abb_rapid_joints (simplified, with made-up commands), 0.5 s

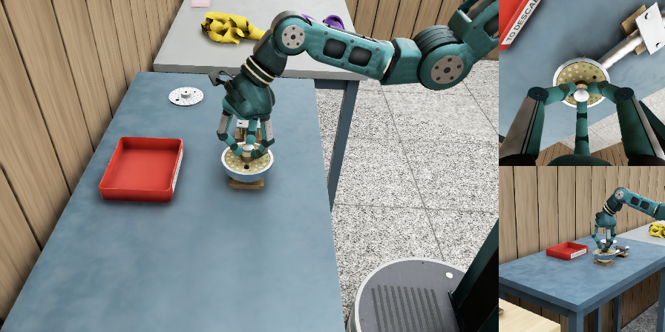R joints -3 30 76 13 -68 160, 609 48 82, 0 0 -100, -93 -37 0, 23, tips 0 -20 153, 17 10 152, -17 10 153. Torso joints 779. Base. Camera 567 715 606, 4 -76 -65, -100 -7 2
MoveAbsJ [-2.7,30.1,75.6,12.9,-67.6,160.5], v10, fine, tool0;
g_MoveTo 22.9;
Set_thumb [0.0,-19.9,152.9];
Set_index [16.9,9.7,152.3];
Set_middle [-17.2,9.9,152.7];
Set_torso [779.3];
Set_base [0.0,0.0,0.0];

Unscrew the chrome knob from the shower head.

MoveAbsJ [2.2,40.1,57.3,38.6,-87.7,104.5], v300, fine, tool0;
g_MoveTo 6.0;
Set_thumb [0.0,-6.8,147.5];
Set_index [4.2,2.4,145.8];
Set_middle [-2.4,0.4,145.2];
